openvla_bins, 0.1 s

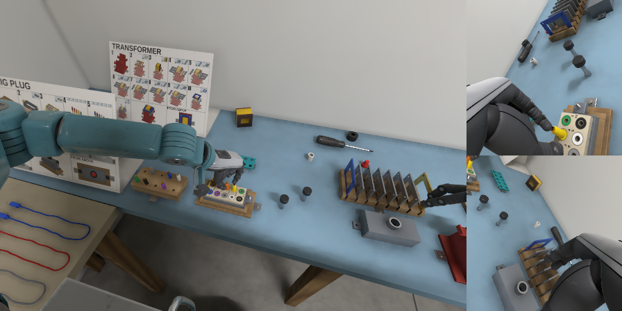R 411 136 394, 1 67 74, -26 -72 65, 96, tips 15 -12 123, 21 106 124, 4 106 125. L -11 76 586, 0 67 74, -83 42 -38, 9, tips 15 -30 124, 15 -65 126, 6 -43 74. Base. Head 15 48. Camera 577, 0 -67 -74

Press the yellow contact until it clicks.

128 128 128 128 128 128 255 128 128 128 128 128 128 128 128 128 121 126 127 128 128 128 22 128 128 128 128 128 128 128 128 128 128 128 128 128 128
